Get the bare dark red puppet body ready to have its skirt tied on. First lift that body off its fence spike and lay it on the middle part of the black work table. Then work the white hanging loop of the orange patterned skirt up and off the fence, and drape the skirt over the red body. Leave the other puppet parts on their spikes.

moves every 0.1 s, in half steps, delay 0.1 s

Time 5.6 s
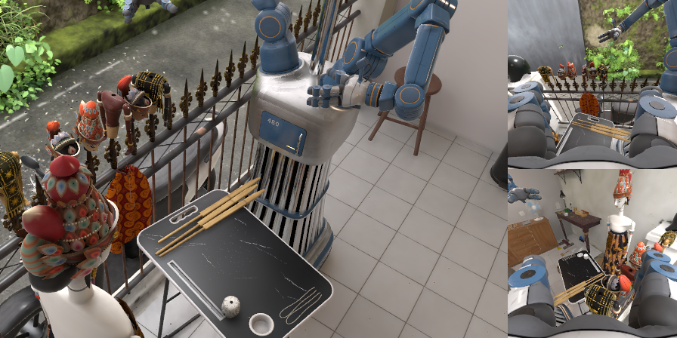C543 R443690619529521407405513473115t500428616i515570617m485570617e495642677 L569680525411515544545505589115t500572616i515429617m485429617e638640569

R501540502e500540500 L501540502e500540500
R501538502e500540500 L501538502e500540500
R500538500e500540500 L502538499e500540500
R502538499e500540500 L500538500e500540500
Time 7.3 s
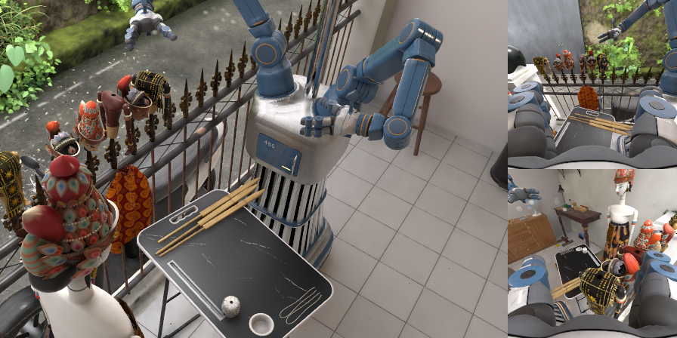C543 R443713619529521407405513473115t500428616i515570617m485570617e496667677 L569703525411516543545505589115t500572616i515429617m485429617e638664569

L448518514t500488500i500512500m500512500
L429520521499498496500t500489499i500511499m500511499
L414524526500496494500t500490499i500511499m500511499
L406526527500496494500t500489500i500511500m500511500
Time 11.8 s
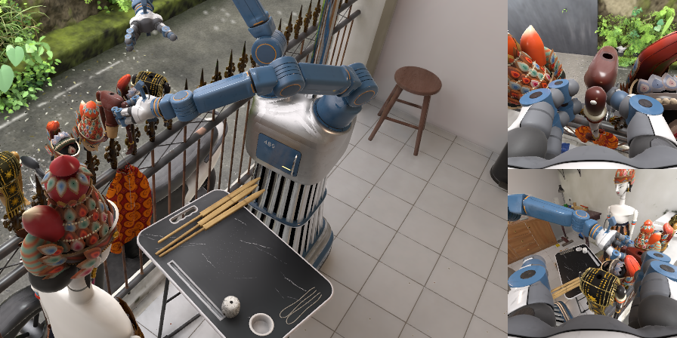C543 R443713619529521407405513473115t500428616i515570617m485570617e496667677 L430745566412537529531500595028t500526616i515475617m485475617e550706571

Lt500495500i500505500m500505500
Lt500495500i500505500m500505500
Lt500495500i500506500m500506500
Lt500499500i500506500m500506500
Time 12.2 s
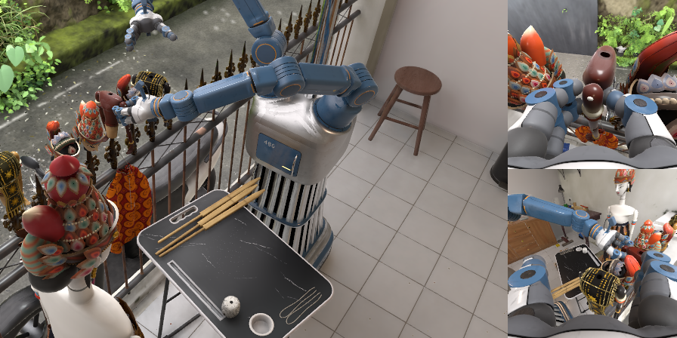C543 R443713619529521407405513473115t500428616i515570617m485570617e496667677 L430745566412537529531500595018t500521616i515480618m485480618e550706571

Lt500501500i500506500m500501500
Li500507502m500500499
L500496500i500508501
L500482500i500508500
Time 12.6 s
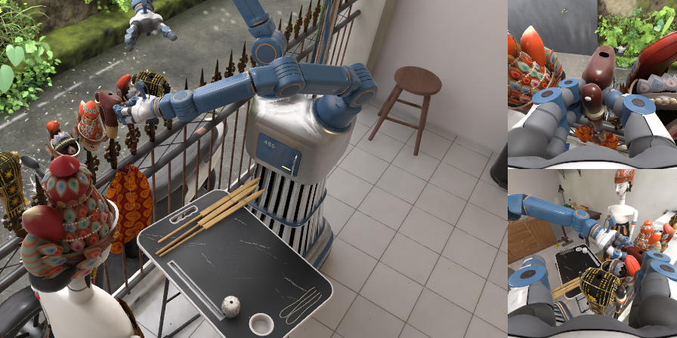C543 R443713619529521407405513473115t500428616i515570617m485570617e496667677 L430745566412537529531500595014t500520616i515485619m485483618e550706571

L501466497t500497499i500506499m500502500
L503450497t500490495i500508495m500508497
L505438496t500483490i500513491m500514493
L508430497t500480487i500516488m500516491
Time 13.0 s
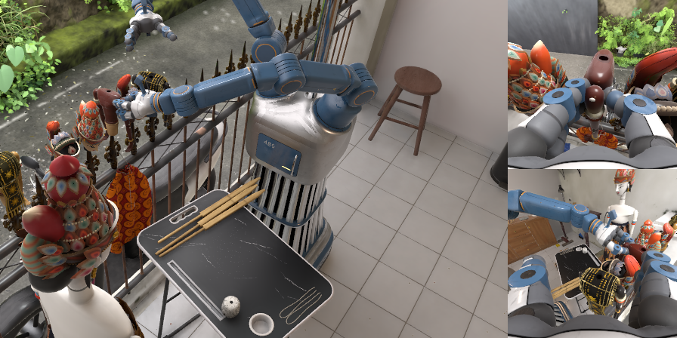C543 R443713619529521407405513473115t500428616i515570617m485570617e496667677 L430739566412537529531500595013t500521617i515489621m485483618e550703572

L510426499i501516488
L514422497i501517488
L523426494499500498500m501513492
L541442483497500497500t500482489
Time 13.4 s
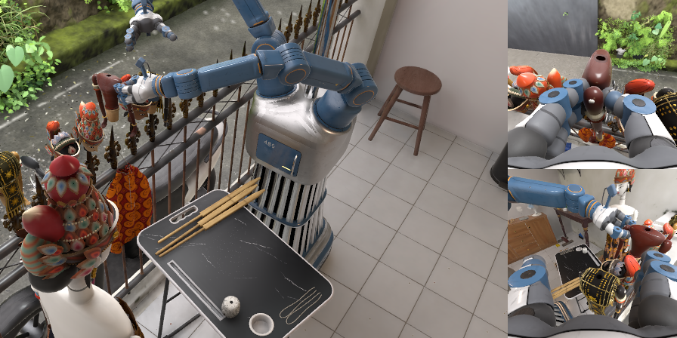C543 R443713619529521407405513473115t500428616i515570617m485570617e496667677 L432723565412538529531500595011t500519615i514488619m484485617e553695575

L558464471496500495500e542444493
L576484458495500493500
L586496450495500491500
L590502449494500489500
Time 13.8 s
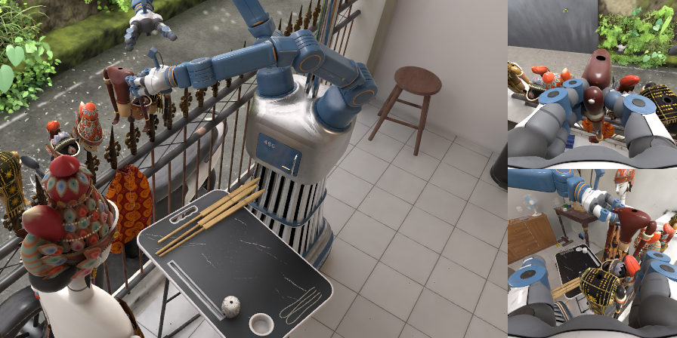C543 R443713619529521407405513473115t500428616i515570617m485570617e496666677 L444714559414542528531502595010t500519616i515488619m484485617e562683574

L588502449492502490500
L581502454493502492500
L571502460495500491500
L551500471
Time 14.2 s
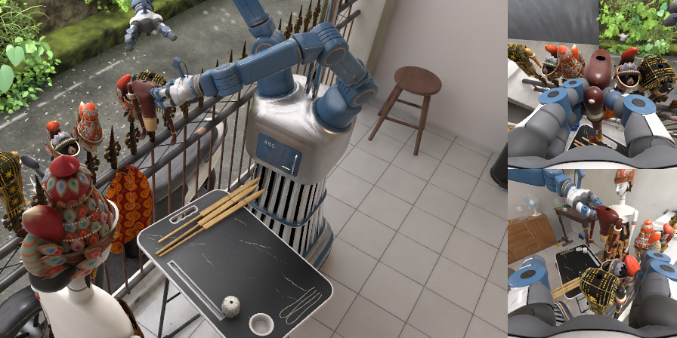C543 R443713619529521407405513473115t500428616i515570617m485570617e496667677 L463715548417549525531504595010t500519616i515488619m484485617e576674569

L530498483499500496500
L513500493
hold
L501500502
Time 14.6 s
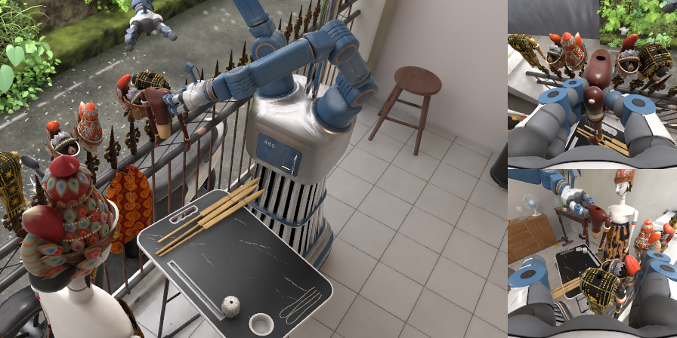C543 R443713619529521407405513473115t500428616i515570617m485570617e496667677 L471715543418552524531505595010t500519616i515488619m484485617e581672568

hold
L504500499
L510510492497500497500
L518526485495500491500
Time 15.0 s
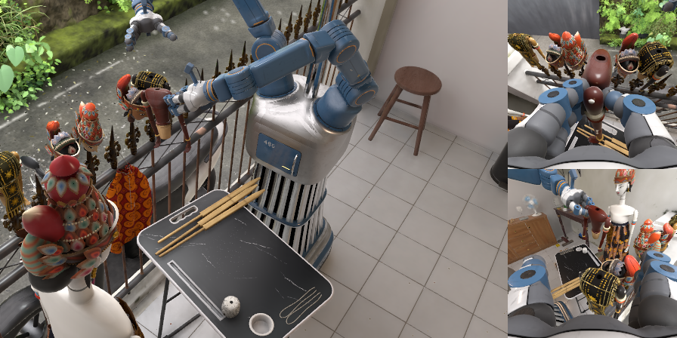C543 R443713619529521407405513473115t500428616i515570617m485570617e496666677 L472715543419553524532505595010t500519616i515488619m484485617e581672568

L529544475492502484500
L540560464488502479500
L547570460486502478500
L552576456485502476500
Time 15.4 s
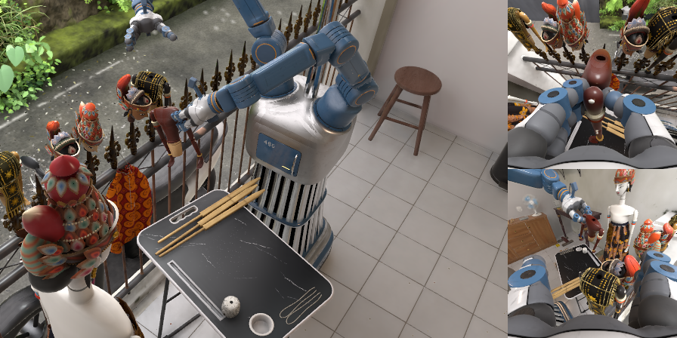C543 R443713619529521407405513473115t500428616i515570617m485570617e496666677 L479727536427565521533508594010t500519616i515488619m484485617e581673568

L553576453484500474500
L553578453484500472500e481512500
L552578456484502472500
L552576456484502474500
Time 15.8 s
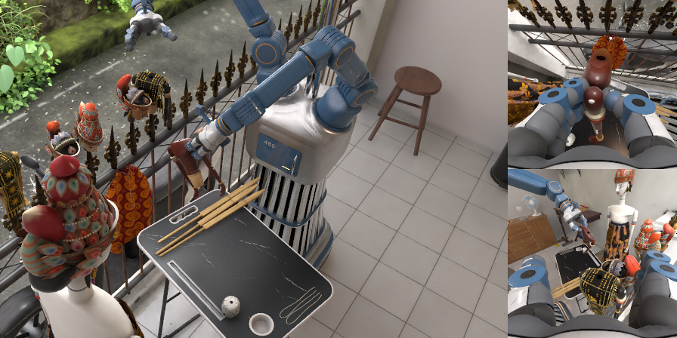C543 R443713619529521407405513473115t500428616i515570617m485570617e496667677 L490744526442580512536512592010t500519616i515488619m484485617e578675566

L553578453484500474500
L553578453484500474500
L552578454484502474500i502517489m502514491
L552578454484502472500
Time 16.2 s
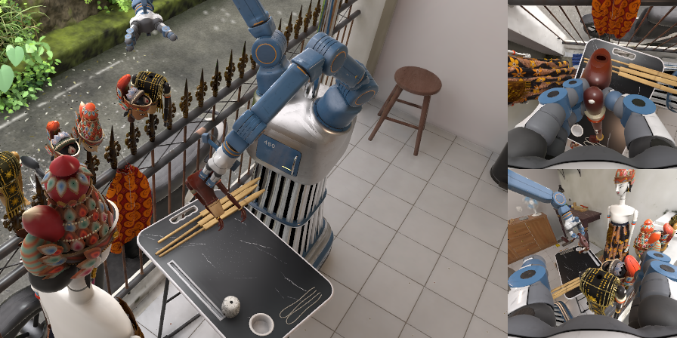C543 R443713619529521407405513473115t500428616i515570617m485570617e496667677 L502762516459591502540515590010t500519616i515488619m484485617e574679565

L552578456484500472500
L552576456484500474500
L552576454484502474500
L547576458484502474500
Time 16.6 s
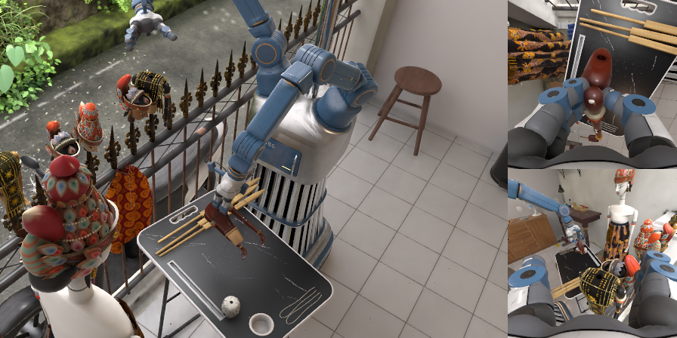C543 R443713619529521407405513473115t500428616i515570617m485570617e496667677 L513780505479597491544517588010t500519616i515488619m485484617e568687563

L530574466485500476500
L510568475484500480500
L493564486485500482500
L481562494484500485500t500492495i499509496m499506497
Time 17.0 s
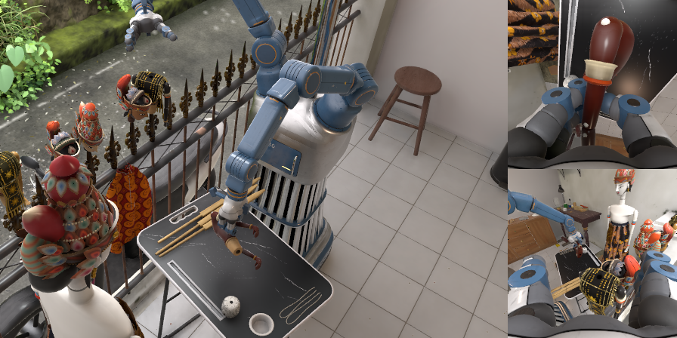C543 R443713619529521407405513473115t500428616i515570617m485570617e496667677 L518796498496598480548519586000t500508609i517498613m486494612e559700562

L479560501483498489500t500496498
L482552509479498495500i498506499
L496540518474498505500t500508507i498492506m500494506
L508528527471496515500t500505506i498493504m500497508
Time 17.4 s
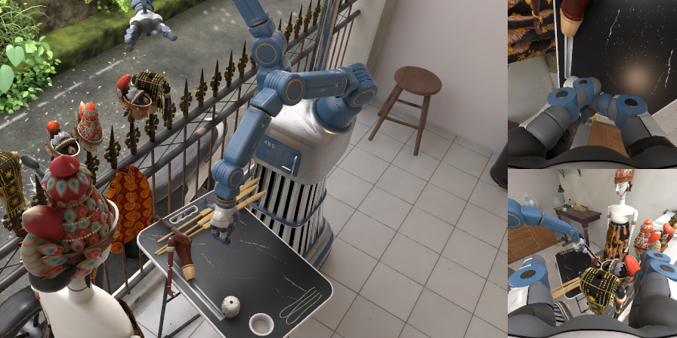C543 R443713619529521407405513473115t500428616i515570617m485570617e496667677 L514809499502594466549528583000t500507610i517501615m485494612e550712567

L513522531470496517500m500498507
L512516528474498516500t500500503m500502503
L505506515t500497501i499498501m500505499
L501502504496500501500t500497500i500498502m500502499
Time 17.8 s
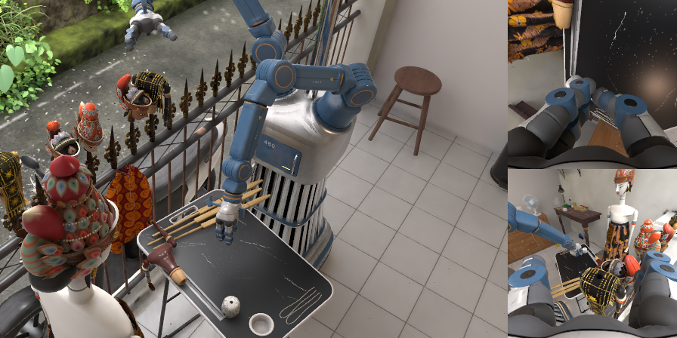C543 R443713619529521407405513473115t500428616i515570617m485570617e496667677 L517813505493585449542549576000t500511616i516495618m485491620e544711580

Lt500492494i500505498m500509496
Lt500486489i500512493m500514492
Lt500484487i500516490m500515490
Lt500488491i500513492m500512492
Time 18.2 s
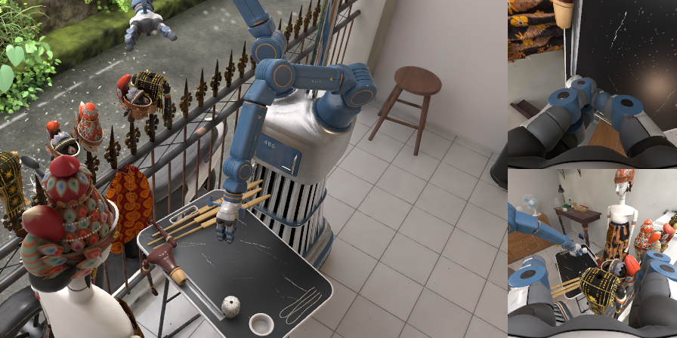C543 R443713619529521407405513473115t500428616i515570617m485570617e496667677 L516813505493585448542550576000t500505612i516497617m484497617e543711581

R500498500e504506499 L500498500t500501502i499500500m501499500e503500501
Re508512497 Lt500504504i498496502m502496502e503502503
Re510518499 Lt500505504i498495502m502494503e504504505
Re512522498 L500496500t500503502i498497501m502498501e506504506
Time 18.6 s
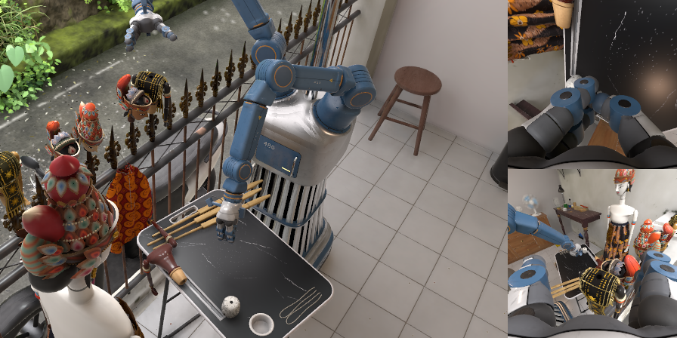C543 R443713619529521407405513473115t500428616i515570617m485570617e497668677 L517814505493585448542550576000t500504613i518498617m482498617e543711581

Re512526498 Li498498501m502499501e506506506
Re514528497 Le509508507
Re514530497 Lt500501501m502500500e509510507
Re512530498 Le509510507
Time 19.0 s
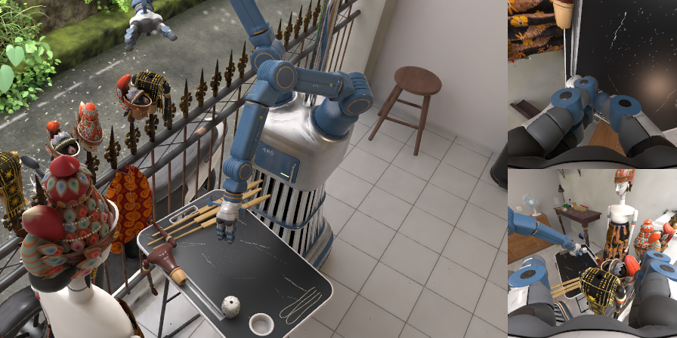C543 R443713619529521407405513473115t500428616i515570617m485570617e499673676 L517813505493585448542550576000t500505613i518498617m482496618e545713583

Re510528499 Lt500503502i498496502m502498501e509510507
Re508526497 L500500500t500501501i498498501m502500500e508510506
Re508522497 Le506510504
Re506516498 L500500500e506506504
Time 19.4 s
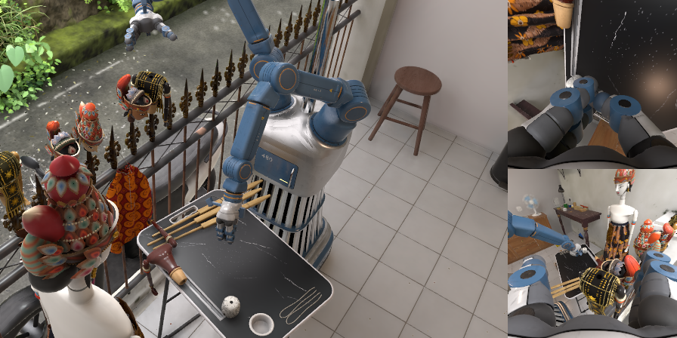C543 R443713619529521407405513473115t500428616i515570617m485570617e501680676 L516813505493585448542550576000t500505614i518497617m483495618e547715584

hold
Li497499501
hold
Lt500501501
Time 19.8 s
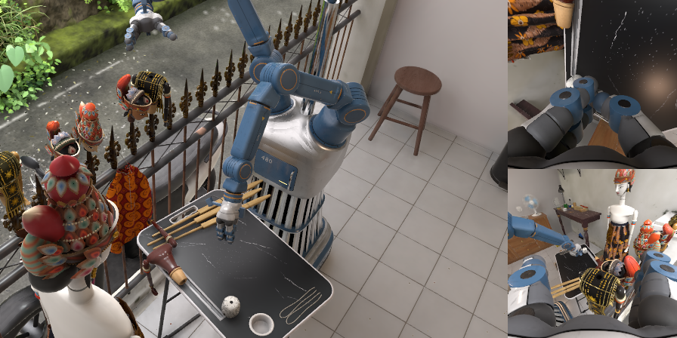C543 R443713619529521407405513473115t500428616i515570617m485570617e502682675 L517813505493585448542550576000t500505614i518497617m483495618e547716585

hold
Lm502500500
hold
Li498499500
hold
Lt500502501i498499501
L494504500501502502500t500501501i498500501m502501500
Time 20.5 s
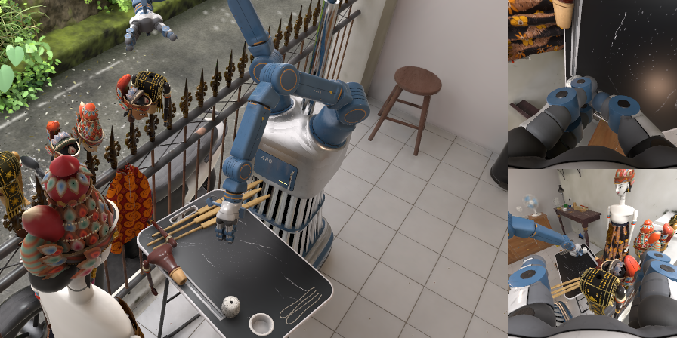C543 R443713619529521407405513473115t500428616i515570617m485570617e502682675 L516813505493585448542550576000t500505614i518496617m483495618e547716584

L480510499501508504500
L461518497504516505500
L442528497506522506500t500501501i498500500m502500500
L427536496507528508500t500503501i498498501m502499500
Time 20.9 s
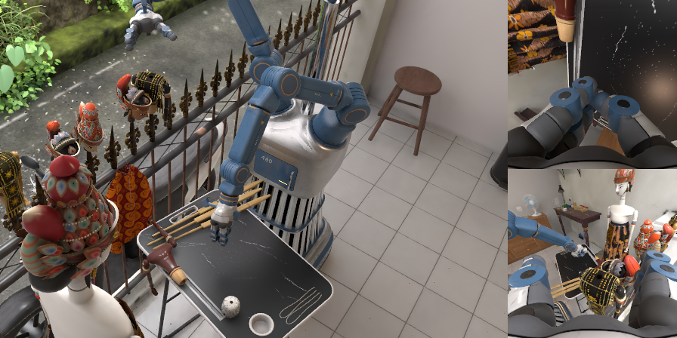C543 R443713619529521407405513473115t500428616i515570617m485570617e502682675 L510817504486586451547549573000t500505614i517496617m483495618e548718581

L416542496510534509500
L415542494510534509500t500501501i498499501m502500500
R502500499 L421538494508530510500t500500501i498500500m502501500
L439528496505524509500
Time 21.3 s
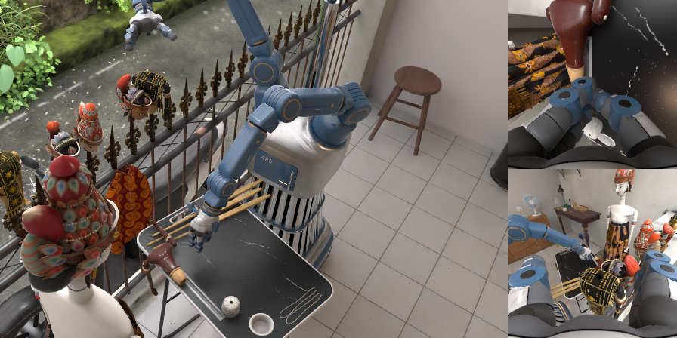C543 R443713619529521407405513473115t500428616i515570617m485570617e502682675 L492826503471588462561548563000t500506615i517496618m483495618e551728568

R501500502 L459518498505516507500t500501500i498500500m501501500
L477510500503510503500i498499500
hold
Li498500500
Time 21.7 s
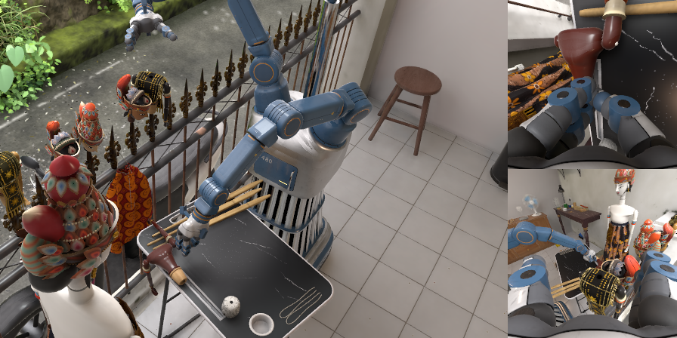C543 R443713619529521407405513473115t500428616i515570617m485570617e502682675 L484829503464588468566548558000t500506615i517496618m484495618e552738562

Lt500500501
Lt500499500
hold
L500500500t500503500i499497501m501495502
Lt500506501i499493503m501493503
Lm501493503
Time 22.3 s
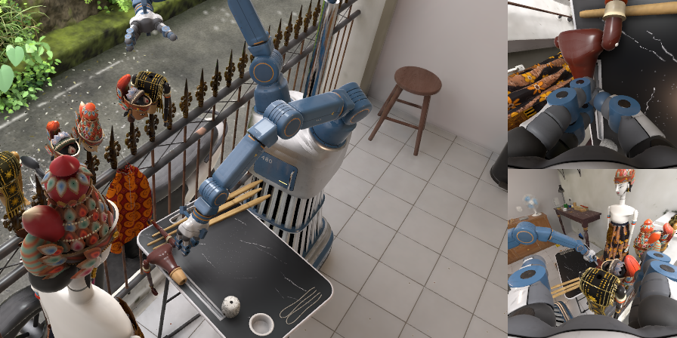C543 R443713619529521407405513473115t500428616i515570617m485570617e502682675 L484829503464587468566549558000t500507615i517494618m483495618e552738562

Li499493502m501493503
Li499493502m501493503
Li499493502m501493503
Li500492502m500493503
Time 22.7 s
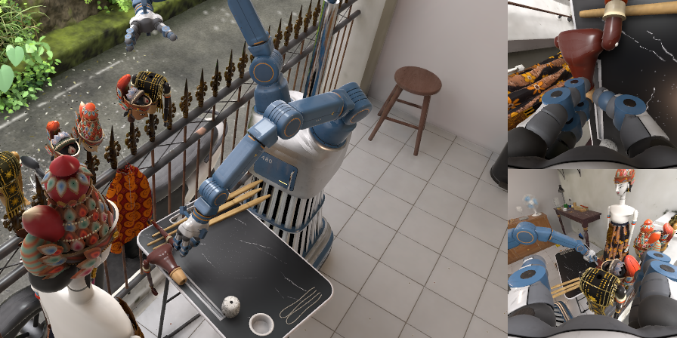C543 R443713619529521407405513473115t500428616i515570617m485570617e502682675 L484830503464587468566549558002t500512616i515487621m485488621e552738562

Li500492501m500493502
Li500492501m500493502
Li500492501m500492502
Li500492501m500492502
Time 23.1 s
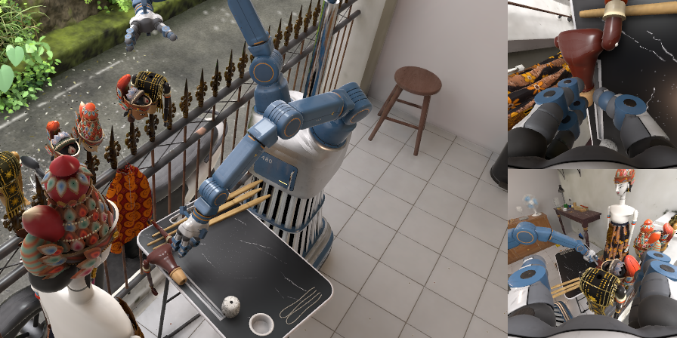C543 R443713619529521407405513473115t500428616i515570617m485570617e502682675 L484830503464587468566549558009t500512616i515479622m485482623e552738562

Li500491501m500492502
Li500491500m500492501
Li500490500m500492501
L500504500i500489500m500492501
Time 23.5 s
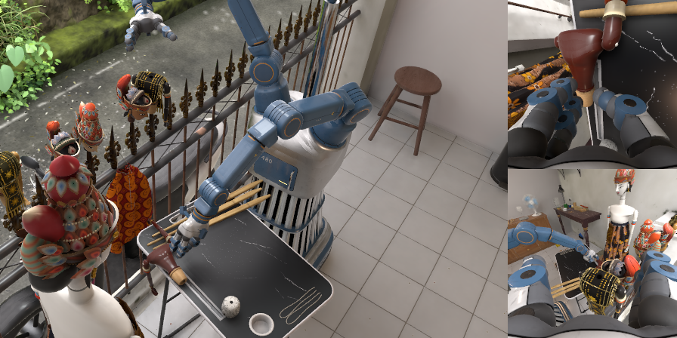C543 R443713619529521407405513473115t500428616i515570617m485570617e502682675 L484830503464587468566549558017t500512616i515471623m485475625e552738562

L497508499i500488500m500492501
L497512497i500487500m500492501
L496514495i500487499m500492500
L496512495i500488499m500492500
